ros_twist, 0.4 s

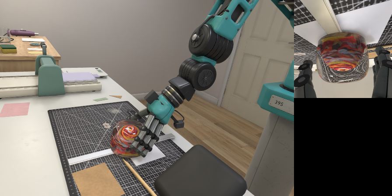R 634 -118 45, 67 -13 -73, 19 98 0, 106, tips 0 -64 122, 19 63 123, 0 63 123, -19 63 124. Camera 856 263 325, -51 -78 -37, -85 51 12

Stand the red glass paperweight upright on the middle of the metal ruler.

twist: {linear: {x: -0.119, y: 0.022, z: 0.150}, angular: {x: 0.00, y: 0.00, z: 0.00}}
gripper: {position: 0.106}
thumb: {thumb_x: 0.000, thumb_y: 0.000, thumb_z: 0.000}
index: {index_x: 0.000, index_y: 0.000, index_z: 0.000}
middle: {middle_x: 0.000, middle_y: 0.000, middle_z: 0.000}
ring: {ring_x: 0.000, ring_y: 0.000, ring_z: 0.000}
